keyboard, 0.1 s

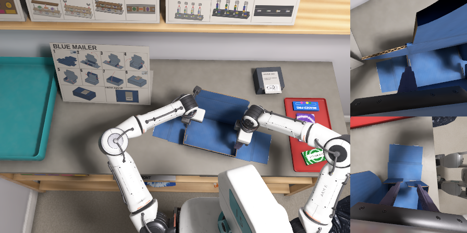R 284 1240 412, -1 100 -1, -32 -1 -95, 59. L 68 1251 508, 6 98 17, 95 0 -30, 0. Base. Camera 2127, 1 92 39, 100 -1 0

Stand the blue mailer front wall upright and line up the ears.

R> f1 L> r5 z36
